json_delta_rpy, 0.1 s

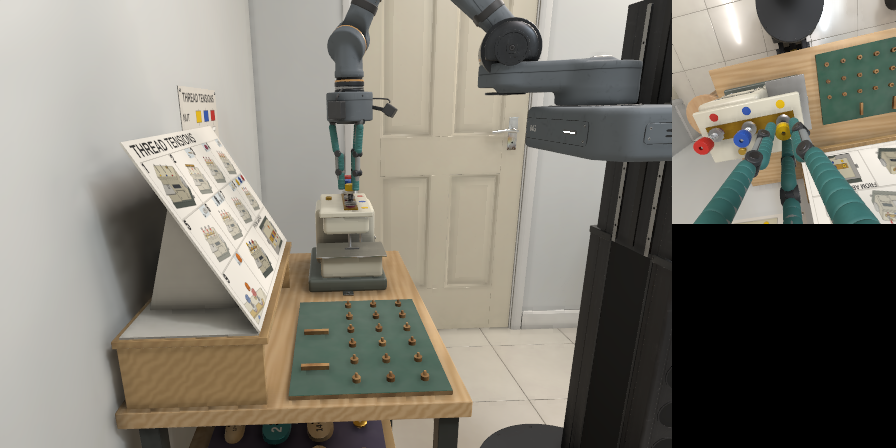R 510 -143 240, 0 0 -100, -51 86 0, 25. Base. Camera 562 832 413, -2 -96 -26, -100 2 -2

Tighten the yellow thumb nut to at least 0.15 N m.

{"arm": {"rotation": {"roll": 0.0, "pitch": 0.0, "yaw": -11.9}, "grip": 0.14}}
